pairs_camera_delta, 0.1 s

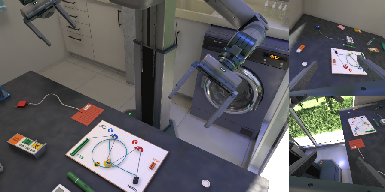R -359 -268 972, 66 73 15, -65 66 -38, 128. L 138 41 683, -63 77 -6, -77 -63 9, 128. Base. Camera 651, 1 -78 -62

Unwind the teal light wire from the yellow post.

R: position x=+5 y=+1 z=-3 rotation rx=+0.0 ry=-0.1 rz=+0.0 | L: position x=+4 y=+4 z=-1 rotation rx=+0.2 ry=-0.2 rz=+0.1 | base forward=+0 left=-8 turn_left=+0.0
